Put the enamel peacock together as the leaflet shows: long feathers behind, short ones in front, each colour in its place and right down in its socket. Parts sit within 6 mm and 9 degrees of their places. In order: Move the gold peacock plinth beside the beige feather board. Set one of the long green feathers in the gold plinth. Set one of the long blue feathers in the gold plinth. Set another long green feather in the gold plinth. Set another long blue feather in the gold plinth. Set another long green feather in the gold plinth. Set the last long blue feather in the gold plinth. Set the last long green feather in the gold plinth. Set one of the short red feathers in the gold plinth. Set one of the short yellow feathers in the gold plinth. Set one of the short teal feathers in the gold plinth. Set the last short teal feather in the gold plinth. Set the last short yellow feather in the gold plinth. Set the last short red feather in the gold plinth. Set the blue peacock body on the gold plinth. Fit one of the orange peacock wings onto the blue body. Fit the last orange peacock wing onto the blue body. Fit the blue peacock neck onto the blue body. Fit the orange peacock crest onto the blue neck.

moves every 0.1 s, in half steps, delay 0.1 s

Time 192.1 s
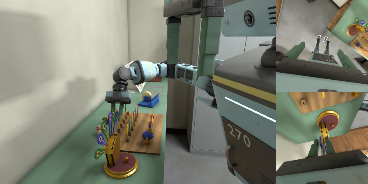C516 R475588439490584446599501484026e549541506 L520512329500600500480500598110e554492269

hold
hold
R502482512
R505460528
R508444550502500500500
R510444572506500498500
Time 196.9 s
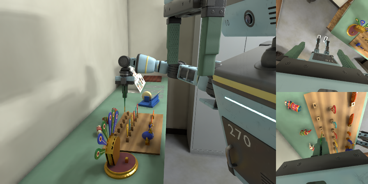C516 R479588518498598483599500486003e554543508 L520512329500600500480500598110e554492269

R497504414464502505500
R497504414464500505500
R497504414462500505500
R497504414462500507500
R497504414464500507500
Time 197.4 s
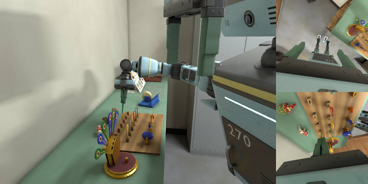C516 R478589494493587451599500485003e559544510 L520512329500600500480500598110e554492269

R497502416464502505500
R497502416464502505500
R497502416464500505500
R497500416464500507500
R497502418464502507500
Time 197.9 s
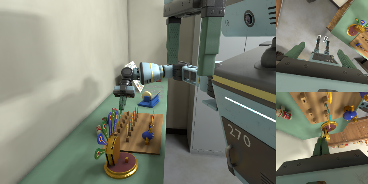C516 R478589471489566425599500485003e562545511 L520512329500600500480500598110e554492269

R498506426470502505500
R496512436478500503500
R494516450
R495516466496502500500
R497510482
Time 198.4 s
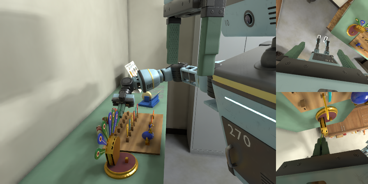C516 R477591454487549414599500485003e560546510 L520512329500600500480500598110e554492269

hold
hold
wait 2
R500502498
R500504494
R500504490
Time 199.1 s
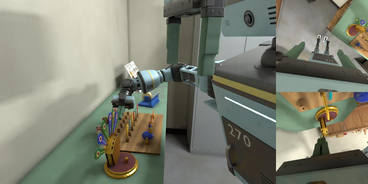C516 R477593452486549414599500484003e560546510 L520512329500600500480500598110e554492269

R500504490
R502504490
R500506490
R498506492
R498504492
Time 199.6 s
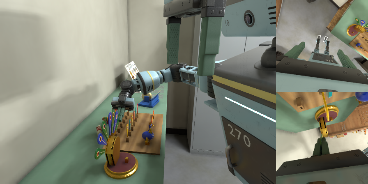C516 R477594449486549414599500484003e559547510 L520512329500600500480500598110e554492269

R498504490
R500504490
R500506492
R498506492
R498504490
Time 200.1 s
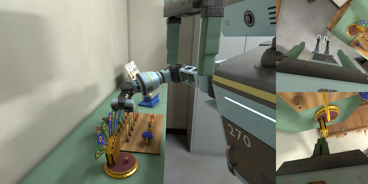C516 R477595447486549414599500484003e558547509 L520512329500600500480500598110e554492269

R500504490
R500506492
R498506492
R498504490
R500500500
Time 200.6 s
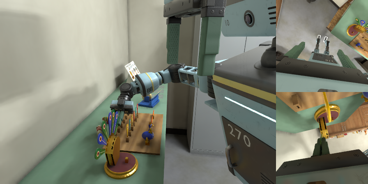C516 R476597445486549414599500484003e557547509 L521512329500600500480500598110e554492269

hold
hold
hold
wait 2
R500500500500500500523
hold
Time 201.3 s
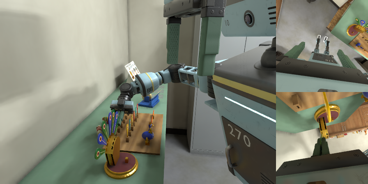C516 R476597445486549414599500484003e557547509 L520512329500600500480500598110e554492269

hold
hold
hold
hold
R503490518
R507478540
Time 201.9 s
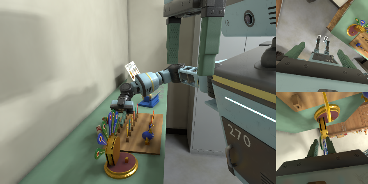C516 R476597445486549414599500484026e557547509 L520512329500600500480500598110e554492269

R512468566504498500500
R517466582510498500500
R521484581520500497500
R522506571530500495500
R520516565536498493500
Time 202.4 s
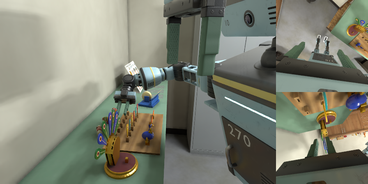C516 R480590462487556418599501484026e564545511 L520512329500600500480500598110e554492269

R520518561536498493500
R520518563536500493500
R522518563536500493500
R522518561536500495500
R520516563538498495500
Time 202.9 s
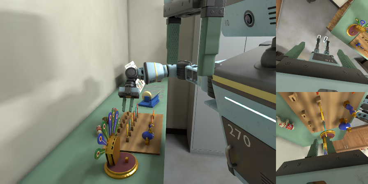C516 R485595480491580441599500485026e568544512 L520512329500600500480500598110e554492269

R520516563538498493500
R520516563536500493500
R522514561536500495500
R520512559534500495500e510506504
R515510546526500495500
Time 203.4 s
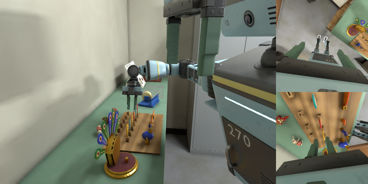C516 R491599498496596472599500486026e571543512 L520512329500600500480500598110e554492269

R509506530518500497500
R505504516510500498500
hold
hold
hold
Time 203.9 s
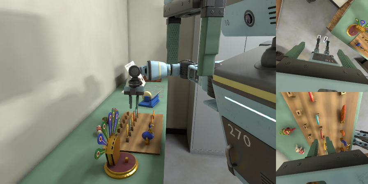C516 R493600506498599487599500486026e572544513 L520512329500600500480500598110e554492269

hold
R500514496
R500528494
R500536496
R498540498
R500538500
